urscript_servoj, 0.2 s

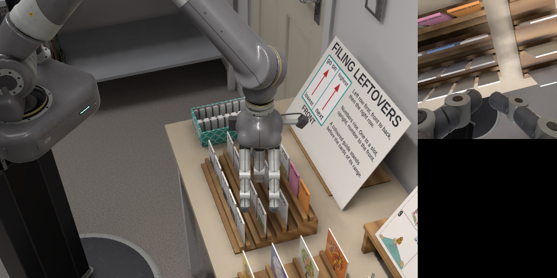R joints -45 39 -34 98 9 60 44, 596 185 1030, 1 -2 -100, 50 -87 2, 7, tips 0 -19 175, 30 123 158, 0 12 176, -30 123 158. Torso joints 858. Base. Camera 1039 -619 1946, -43 61 -67, 84 54 -5
servoj([-0.7881, 0.6765, -0.5978, 1.7164, 0.1657, 1.0389, 0.7758])
rq_move(243)
set_thumb([0.000, -0.019, 0.175])
set_index([0.030, 0.123, 0.158])
set_middle([0.000, 0.012, 0.176])
set_ring([-0.030, 0.123, 0.158])
set_torso([0.858])
set_base([0.000, 0.000, 0.0000])

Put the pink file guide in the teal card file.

servoj([-0.8665, 0.7261, -0.6594, 1.6657, 0.2053, 1.0811, 1.0248])
rq_move(234)
set_thumb([0.000, -0.019, 0.176])
set_index([0.030, 0.124, 0.157])
set_middle([0.000, 0.017, 0.178])
set_ring([-0.030, 0.124, 0.157])
